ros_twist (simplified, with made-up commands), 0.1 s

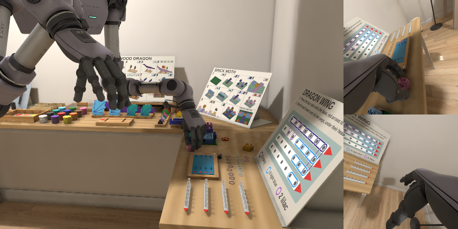R 451 -330 308, 0 0 -100, 100 0 0, 96, tips 15 -12 123, 26 105 124, 5 106 125, -16 106 122, -40 102 103. L 403 214 26, 0 0 -100, -80 60 0, 41, tips 15 -19 124, 23 -75 125, 5 -75 126, -11 -40 66, -27 -38 60. Base. Camera 839 -745 414, -46 85 -25, 88 48 -1

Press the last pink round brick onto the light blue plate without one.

right_twist: {linear: {x: 0.000, y: 0.000, z: 0.000}, angular: {x: 0.00, y: 0.00, z: 0.00}}
right_gripper: {position: 0.096}
right_thumb: {thumb_x: 0.000, thumb_y: 0.000, thumb_z: 0.000}
right_index: {index_x: 0.000, index_y: 0.000, index_z: 0.000}
right_middle: {middle_x: 0.000, middle_y: 0.000, middle_z: 0.000}
right_ring: {ring_x: 0.000, ring_y: 0.000, ring_z: 0.000}
right_little: {little_x: 0.000, little_y: 0.000, little_z: 0.000}
left_twist: {linear: {x: 0.000, y: 0.000, z: 0.000}, angular: {x: 0.00, y: 0.00, z: 0.00}}
left_gripper: {position: 0.042}
left_thumb: {thumb_x: 0.000, thumb_y: 0.000, thumb_z: 0.000}
left_index: {index_x: 0.000, index_y: 0.000, index_z: 0.000}
left_middle: {middle_x: 0.000, middle_y: 0.000, middle_z: 0.000}
left_ring: {ring_x: 0.000, ring_y: 0.000, ring_z: 0.000}
left_little: {little_x: 0.000, little_y: 0.000, little_z: 0.000}
cmd_vel: {linear: {x: 0.000, y: 0.000}, angular: {z: 0.00}}
